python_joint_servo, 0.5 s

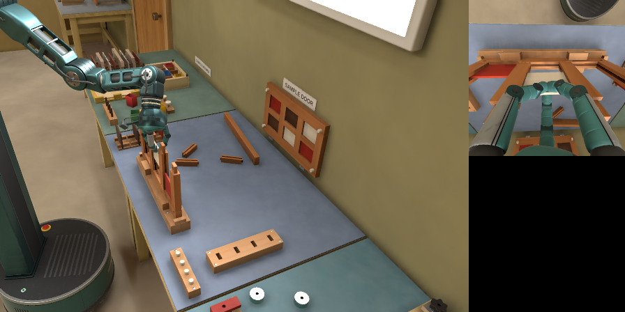R joints 22 44 60 -35 -94 -107, 560 -256 205, 3 6 -100, 19 98 7, 1, tips 0 -6 151, 6 3 150, -12 7 152. Torso joints 816. Base. Camera 646 -1368 939, 14 81 -57, 99 -14 4
arm.servo_j([0.392, 0.774, 1.039, -0.614, -1.635, -1.861])
arm.gripper.move(0.001)
arm.move_thumb(0.000, -0.006, 0.151)
arm.move_index(0.006, 0.003, 0.150)
arm.move_middle(-0.012, 0.007, 0.152)
torso.move(0.816)
base.move(0.000, 0.000, 0.000)

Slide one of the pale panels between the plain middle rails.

arm.servo_j([0.393, 0.771, 0.833, -0.618, -1.468, -1.733])
arm.gripper.move(0.029)
arm.move_thumb(0.000, 0.017, 0.135)
arm.move_index(-0.023, -0.013, 0.125)
arm.move_middle(0.022, -0.012, 0.124)
